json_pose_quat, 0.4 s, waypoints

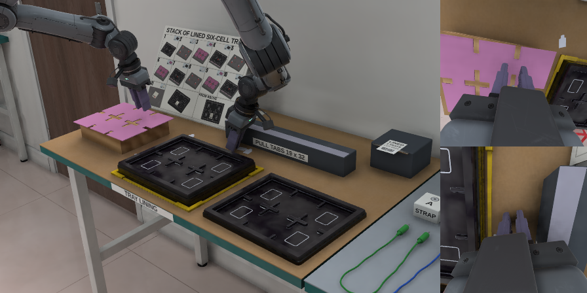R 355 -3 16, -9 36 -93, 97 24 0, 14. L 268 299 102, 21 0 -98, 0 -100 0, 24. Base. Camera -727 -1087 732, 62 66 -42, 70 -71 -7
{"right": {"position": [0.355, -0.003, 0.016], "rotation": [0.151, -0.605, -0.773, -0.116], "gripper": 0.014}, "left": {"position": [0.268, 0.299, 0.102], "rotation": [0.001, 0.994, -0.001, 0.105], "gripper": 0.024}, "base": [0.000, 0.000, 0.000]}

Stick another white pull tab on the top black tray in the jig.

{"right": {"position": [0.360, -0.007, 0.023], "rotation": [0.075, -0.610, -0.786, -0.060], "gripper": 0.023}, "left": {"position": [0.268, 0.300, 0.102]}}
